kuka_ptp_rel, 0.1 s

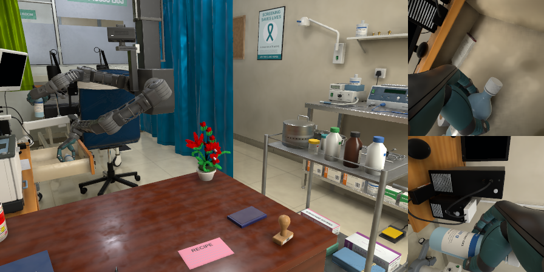R joints 105 33 -101 99 -139 98 -146, 627 -220 377, 15 -79 -59, 98 18 0, 40, tips 14 12 124, 21 67 126, 5 65 126, -12 61 121. L joints 57 -11 -89 62 18 -91 70, 518 -111 29, -3 37 -93, -100 -1 2, 36, tips 16 -14 124, 22 -63 126, 4 -67 125, -12 -67 121. Torso joints 210. Base. Camera 656 1712 618, -50 -82 -26, -85 52 0

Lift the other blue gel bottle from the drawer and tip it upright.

R: PTP_REL {A1 0.05, A2 0.03, A3 0.02, A4 0.01, A5 0.04, A6 0.02, A7 -0.05}
R: GRIP(25.1)
L: PTP_REL {A1 1.48, A2 2.83, A3 0.74, A4 5.69, A5 1.98, A6 -0.20, A7 2.27}
L: GRIP(21.2)
